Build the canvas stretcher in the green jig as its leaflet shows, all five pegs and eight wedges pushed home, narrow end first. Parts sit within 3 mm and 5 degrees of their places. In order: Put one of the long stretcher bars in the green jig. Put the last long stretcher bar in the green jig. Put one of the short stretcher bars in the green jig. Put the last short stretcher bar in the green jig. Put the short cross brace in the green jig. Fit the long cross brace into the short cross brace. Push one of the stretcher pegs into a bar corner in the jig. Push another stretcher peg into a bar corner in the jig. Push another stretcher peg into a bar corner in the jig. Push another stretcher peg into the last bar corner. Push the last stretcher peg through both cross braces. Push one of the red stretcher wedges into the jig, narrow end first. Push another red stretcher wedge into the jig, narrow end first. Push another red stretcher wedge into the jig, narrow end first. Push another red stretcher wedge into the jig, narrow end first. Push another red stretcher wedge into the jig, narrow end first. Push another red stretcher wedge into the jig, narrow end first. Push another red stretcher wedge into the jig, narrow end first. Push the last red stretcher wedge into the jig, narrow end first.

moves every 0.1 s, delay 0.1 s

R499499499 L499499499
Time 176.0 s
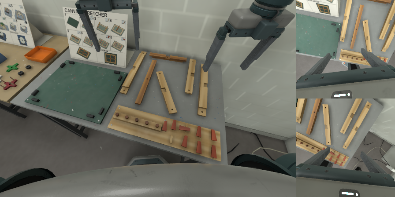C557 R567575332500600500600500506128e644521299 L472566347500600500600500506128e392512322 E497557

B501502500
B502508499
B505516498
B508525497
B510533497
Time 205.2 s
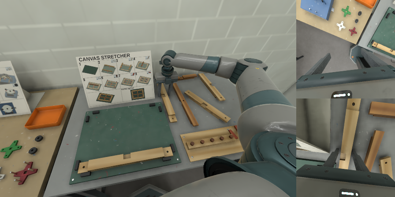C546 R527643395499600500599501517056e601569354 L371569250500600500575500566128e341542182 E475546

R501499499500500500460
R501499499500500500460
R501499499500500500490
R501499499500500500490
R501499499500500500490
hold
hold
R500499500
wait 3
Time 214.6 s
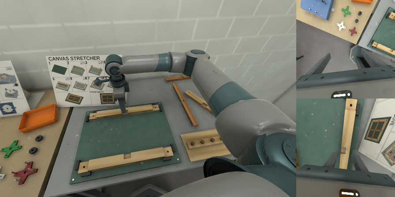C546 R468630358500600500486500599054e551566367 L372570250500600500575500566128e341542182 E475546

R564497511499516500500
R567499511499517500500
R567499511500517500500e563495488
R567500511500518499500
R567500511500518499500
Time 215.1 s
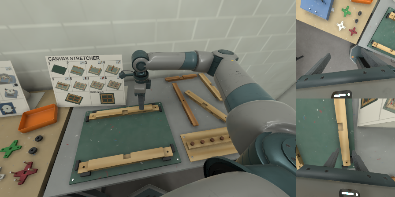C546 R494628363499600500510500599054e577565364 L371569250500600500575500566128e341541182 E475546

R567499511499517500500
R568499511499517500500
R568499511500517500500
R568500511500517499500
R567500512500517499500e553491466
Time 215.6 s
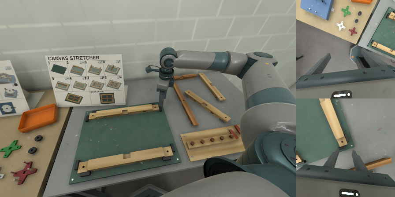C546 R523628368499600500536500593054e605563353 L371569250500600500575500566128e341541182 E475546

R567499512500517499500
R567499512500517500503
R567499511500518500500
R567499511500518500500
R566499511500517499500
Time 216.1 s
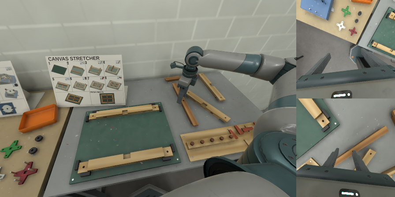C546 R552629373499600500559501581057e627560337 L371569250500600500575500566128e341542182 E475546

R566500511500517499500
R564502511500517499500
R560506510500516500500
R545513507501511500500
R528519504501507500500
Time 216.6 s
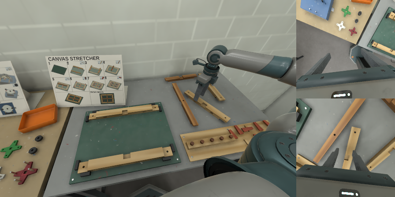C546 R579630378499600499577501564057e640557322 L371569250500600500575500566128e340542182 E475546

R513516501
R505509500
R501502499500500499500
R500500499
hold
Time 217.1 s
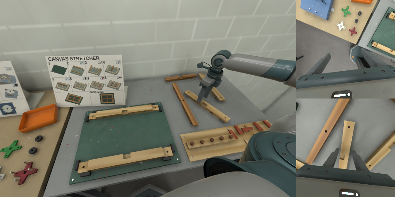C546 R584635379500600500580500560057e643556318 L371569250500600500575500566128e340542182 E475546

hold
hold
hold
R498499499
hold
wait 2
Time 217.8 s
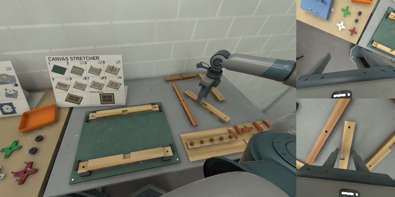C546 R583635379500600500580500560057e642557319 L371569250500600500575500566128e340542182 E475546

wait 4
R500506499
R500513498
R500519498
R501519499
R501514499
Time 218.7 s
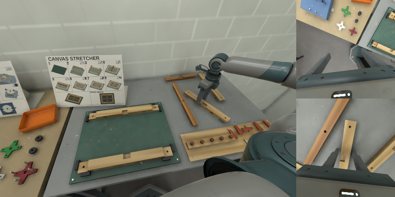C546 R583640379500600500580500561057e642557319 L371569250500600500575500566128e340542182 E475546

hold
hold
R500499499
R500499499500500500460
R500499499500500500460
R500499499500500500460
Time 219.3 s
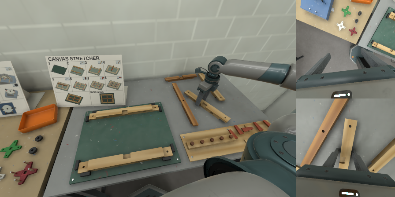C546 R583643379500600500580500561055e642558320 L371569250500600500575500566128e340542182 E475546

R500499499500500500490
R500499499500500500490
R500499499500500500490
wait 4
R500484499
R499469499
R493459496500502500500
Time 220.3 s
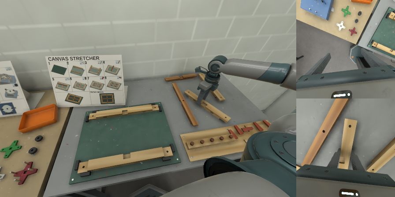C546 R583641379500600500580500561039e642558319 L371569250500600500575500566128e340542182 E475546

R485461490500503500500
R468473481500506500500
R454486473499509500500
R444495467499511500500e483503525
R441498465499512500500
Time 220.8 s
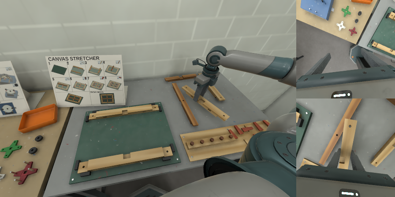C546 R572629373500600500584500554039e640557321 L371569251500600500575500566128e340542182 E475546

R440498465499512500500
R440499464498512500500
R440499464498511500500
R440499465498511500500
R440499465499512501500e453508540
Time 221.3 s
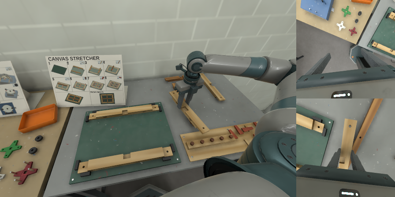C546 R546628358501600499593500538039e629560335 L371569250500600500575500566128e341542182 E475546

R440499465499512500500
R441499464499512500500
R443501466499511500500
R456509473499509501500
R471516482499506501500
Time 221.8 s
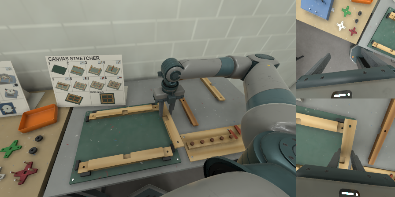C546 R520629343501600498598499521039e606564352 L371569250500600500575500566128e341542182 E475546

R487515491
R496508496
hold
hold
hold
hold
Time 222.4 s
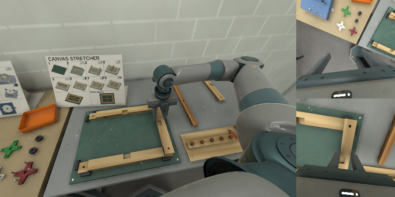C546 R515633340500600497599500517039e598568356 L371569250500600500575500566128e341542182 E475546

hold
hold
R502499500
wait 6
R501503499
R501506499
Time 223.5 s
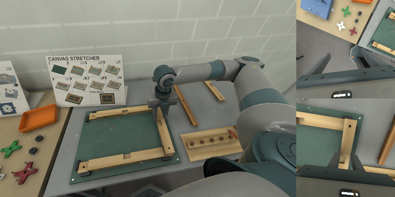C546 R515633340500600497599500517039e599568356 L371569250500600500575500566128e341542182 E475546

R501509499
R501508499
R501507499
R501505500
hold
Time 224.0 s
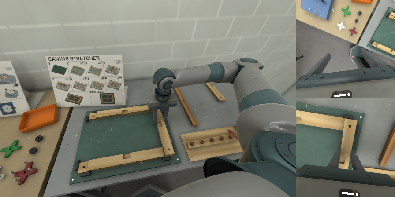C546 R515637340500600497598500517039e599570355 L371569250500600500575500566128e341542182 E475546

R501501502
R500500503
hold
R500500502501500500500
R501501500502500500500
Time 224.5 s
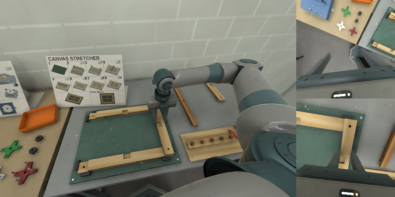C546 R515638341500600497598500517039e599571355 L371569250500600500575500566128e341542182 E475546

R501503499
R501504499502500500500
R501505498
R501506498
hold
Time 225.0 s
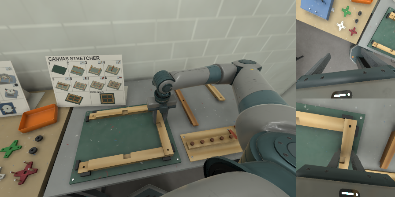C546 R515639341500600499598500517039e599571355 L371569250500600500575500566128e341542182 E475546

hold
hold
hold
R501502499500500500514
hold
hold
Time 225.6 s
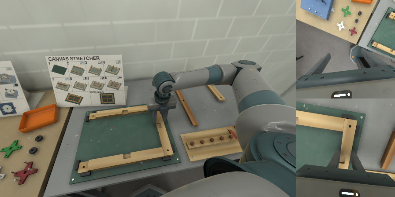C546 R515640341500600499598500517048e599572355 L371569250500600500575500566128e341542182 E475546

hold
hold
hold
R500484499e499488503
R502470501
R509464508
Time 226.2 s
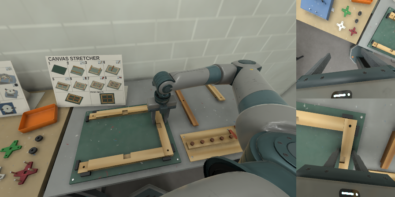C546 R515638341500600499598500517053e598571355 L371569250500600500575500566128e341542182 E475546

R520471516
R533483528
R544492537
R552497543
R554499546501500500500
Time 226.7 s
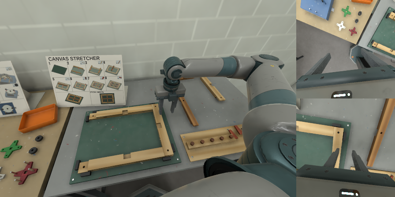C546 R526629351500600499598500517053e609564351 L371569250500600500575500566128e341542182 E475546

R554499546
R554499546
R554499546
R554500546
R553500546
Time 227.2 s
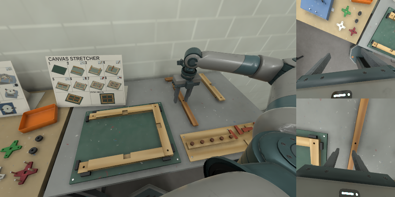C546 R549629371500600499598501518053e626561338 L371569250500600500575500566128e341542182 E475546

R553500545e513494487
R553499545e510493490
R553499546
R553499546
R553499546501501500503
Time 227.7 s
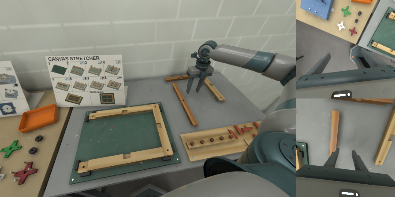C546 R572629392499600499598501518053e632558332 L371569250500600500575500566128e341542182 E475546

R553499546
R553499546
R552499546501500499500
R552499546
R551501545
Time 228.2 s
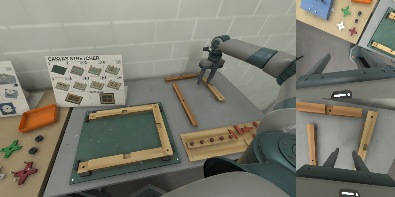C546 R595629412499600499599501517056e630559333 L371569250500600500575500566128e340542182 E475546

R547505542e475503523
R535513531e478503519
R522519519
R510517509
hold
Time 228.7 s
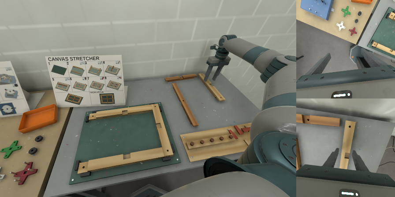C546 R612634426499600499599501517056e622560341 L371570250500600500575500566128e341542181 E475546

hold
hold
hold
hold
hold
hold
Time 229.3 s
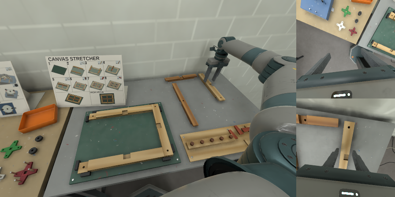C546 R612636427500600500599500517056e621561342 L371570250500600500575500566128e341542181 E475546

R499498498
R498498498
hold
hold
R500499499
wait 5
R500506499
R500513499
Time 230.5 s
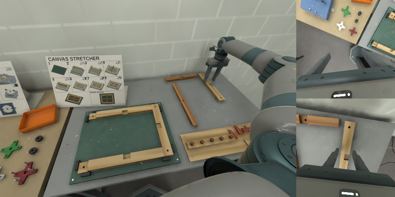C546 R612636426500600500599500517056e621561342 L371570250500600500575500566128e341542182 E475546

R500519499
R500519499
R500513499
hold
hold
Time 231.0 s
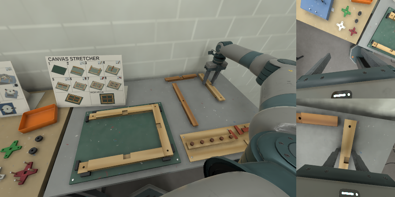C546 R612643426500600500599500517056e620564342 L371570250500600500575500566128e341542181 E475546

R499499499
R500499499500500500460
R500499499500500500460
R500499499500500500460
R500499499500500500490
